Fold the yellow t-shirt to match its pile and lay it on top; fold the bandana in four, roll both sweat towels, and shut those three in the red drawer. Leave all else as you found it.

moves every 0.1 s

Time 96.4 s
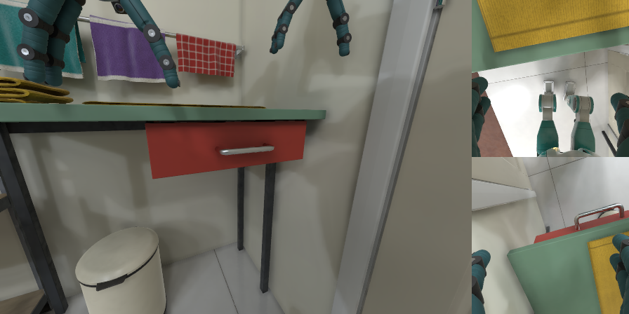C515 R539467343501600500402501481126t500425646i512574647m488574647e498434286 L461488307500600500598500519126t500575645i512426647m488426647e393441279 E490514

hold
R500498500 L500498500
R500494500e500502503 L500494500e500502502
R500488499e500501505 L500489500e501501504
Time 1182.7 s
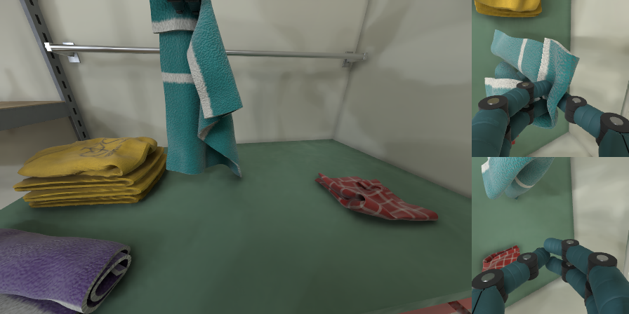C525 R518468322497586551496449586000t500491644i512502645m488501646e590440279 L483473324497586551496449586002t500512644i512493647m488493647e417419264 E500524

hold
hold
hold
hold
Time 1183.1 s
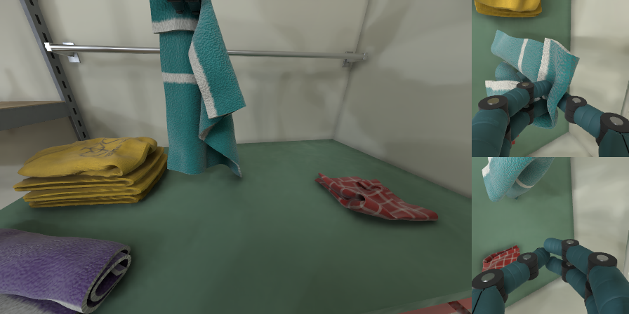C525 R518468322497586551496449586000t500491644i512502645m488501646e590440279 L483473324497586551496449586002t500512644i512493647m488493647e417419264 E500524

hold
hold
hold
hold
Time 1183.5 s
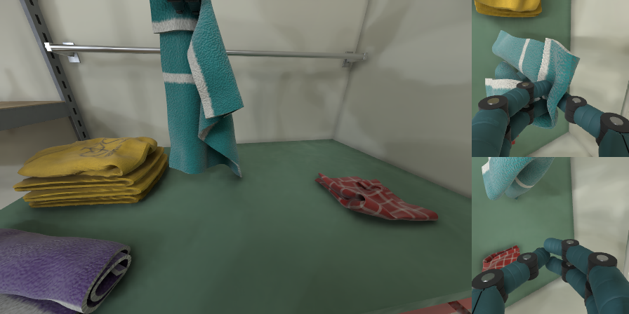C525 R518468322497586551496449586000t500491644i512502645m488501646e590440279 L483473324497586551496449586002t500512644i512493647m488493647e417419264 E500524

hold
hold
hold
hold
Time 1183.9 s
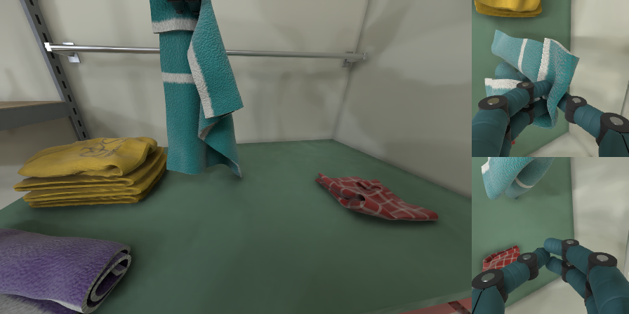C525 R518468322497586551496449586000t500491644i512502645m488501646e590440279 L483473324497586551496449586002t500512644i512493647m488493647e417419264 E500524

hold
hold
hold
hold
hold
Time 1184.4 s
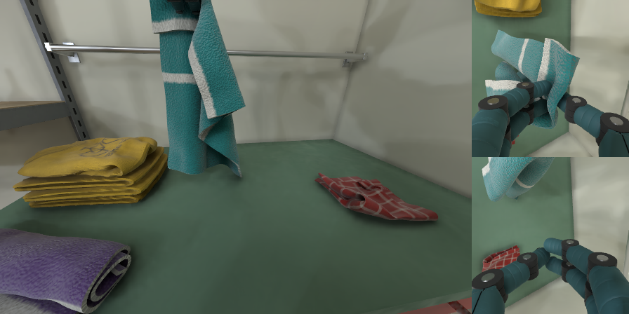C525 R518468322497586551496449586000t500491644i512502645m488501646e590440279 L483473324497586551496449586002t500512644i512493647m488493647e417419264 E500524

hold
hold
hold
hold
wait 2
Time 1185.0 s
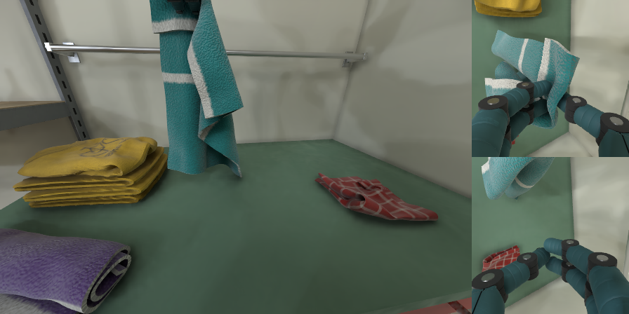C525 R518468322497586551496449586000t500491644i512502645m488501646e590440279 L483473324497586551496449586002t500512644i512493647m488493647e417419264 E500524

hold
hold
hold
hold
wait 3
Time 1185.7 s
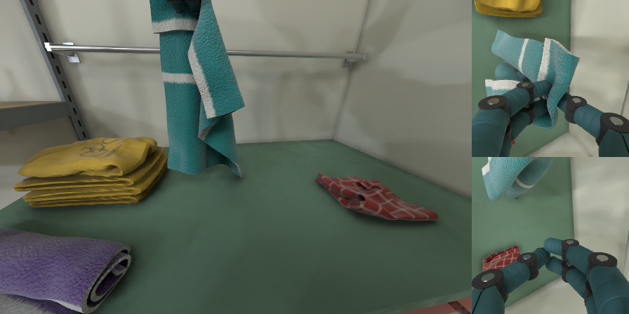C525 R518468322497586551496449586000t500491644i512502645m488501646e590440279 L483473324497586551496449586002t500512644i512493647m488493647e417419264 E500524

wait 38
B500502498
L501500500500499500500 B499505495
L501500500500498500500 B499509492
L500500500500498500500 B498511489
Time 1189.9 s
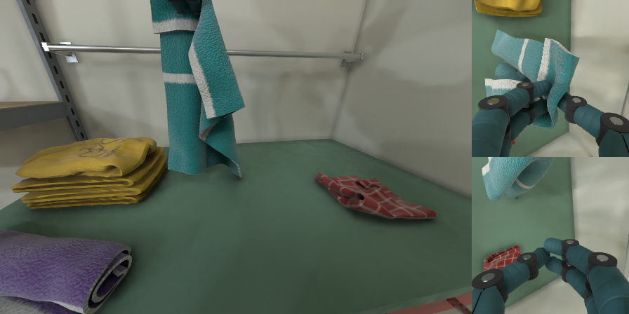C525 R518468322497586551496449586000t500491644i512502645m488501646e590440279 L483473324497586551495449586002t500512644i512493647m488493647e417419265 E500524

L500500500500497500500 B498513487
L502500500500497500500 B498513487
L502500500500498500500 B498513487
L502500501500498500500 B498512488
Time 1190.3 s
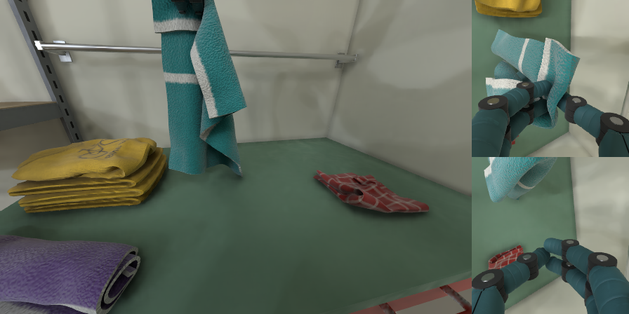C525 R518468322497586551496449586000t500491644i512502645m488501646e590440279 L484473324495586551492449585002t500512644i512493647m488493647e419419265 E500524

L502500500500498500500 B499510490
L501500500500498500500 B499508493
R501500500 B499505495
L501500500
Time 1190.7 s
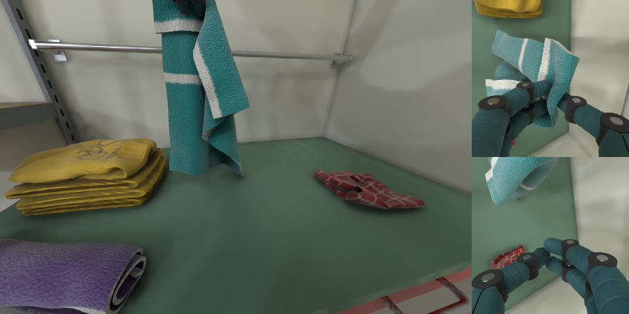C525 R518468322497586551496449586000t500491644i512502645m488501646e590440279 L484473325493586551489449585002t500512644i512493647m488493647e421418265 E500524

hold
hold
hold
hold
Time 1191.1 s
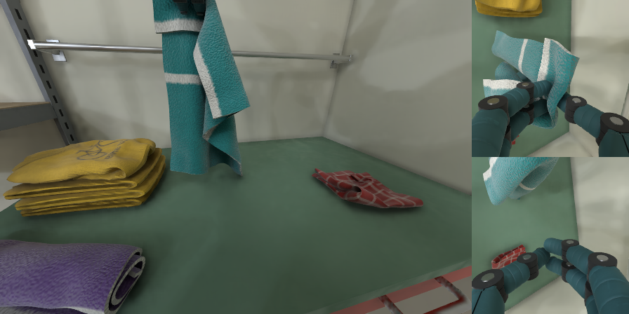C525 R518468322497586551496449586000t500491644i512502645m488501646e590440279 L485473325493586551490449585002t500512644i512493647m488493647e420418265 E500524

hold
hold
hold
hold
